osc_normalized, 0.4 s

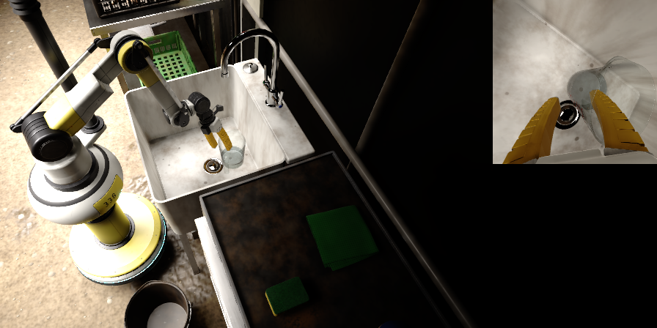R 395 446 73, 34 -1 -94, 94 -5 34, 61. Camera 866 -381 1342, -22 51 -83, 92 40 0

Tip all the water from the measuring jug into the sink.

[0.002, 0.000, 0.001, -0.012, -0.006, 0.000, 0.62]
